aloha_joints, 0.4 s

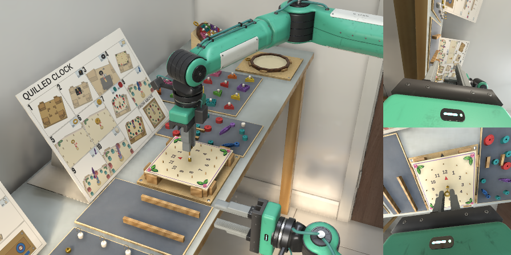R joints 90 13 -92 80 90 -87 67, 632 13 85, 1 1 -100, 0 -100 -1, 15. L joints -10 33 -36 137 -56 -52 158, 476 188 59, 100 1 1, -1 1 100, 44. Torso joints 547. Base. Camera 207 874 768, 36 -75 -55, -91 -42 -3
[-0.169, 0.569, -0.620, 2.389, -0.976, -0.909, 2.762, 0.40, 1.574, 0.230, -1.605, 1.400, 1.572, -1.527, 1.169, 0.13, 0.547, 0.000, 0.000, 0.000]

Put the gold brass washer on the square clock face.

[-0.168, 0.569, -0.620, 2.388, -0.976, -0.909, 2.762, 0.40, 1.569, 0.231, -1.607, 1.402, 1.567, -1.522, 1.170, 0.11, 0.547, 0.000, 0.000, 0.000]
